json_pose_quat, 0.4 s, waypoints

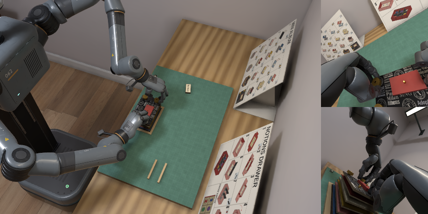R 571 111 90, 27 76 -59, 20 56 81, 0, tips 23 44 80, 23 37 118, 6 44 75, -13 41 66. L 585 214 96, -1 1 -100, -95 -31 0, 16, tips 16 -31 123, 25 -65 125, 6 -63 123, -13 -42 57. Base. Camera 920 -567 1205, -22 55 -81, 93 38 0
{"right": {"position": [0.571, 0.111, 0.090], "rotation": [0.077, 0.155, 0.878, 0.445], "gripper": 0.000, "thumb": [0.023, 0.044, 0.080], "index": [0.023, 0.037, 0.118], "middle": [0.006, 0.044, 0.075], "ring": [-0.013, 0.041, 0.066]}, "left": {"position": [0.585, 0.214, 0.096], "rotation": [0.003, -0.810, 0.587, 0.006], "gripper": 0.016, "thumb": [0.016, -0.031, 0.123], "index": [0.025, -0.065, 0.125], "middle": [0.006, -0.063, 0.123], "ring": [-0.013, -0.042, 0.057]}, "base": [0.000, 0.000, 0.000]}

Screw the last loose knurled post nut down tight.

{"right": {"position": [0.571, 0.117, 0.088], "rotation": [0.077, 0.156, 0.878, 0.447], "thumb": [0.023, 0.045, 0.080], "index": [0.024, 0.048, 0.124]}, "left": {"position": [0.584, 0.216, 0.095], "rotation": [-0.001, -0.538, 0.843, 0.002], "gripper": 0.002, "thumb": [0.019, -0.043, 0.120], "index": [0.024, -0.055, 0.122], "middle": [0.006, -0.060, 0.122], "ring": [-0.013, -0.043, 0.056]}}
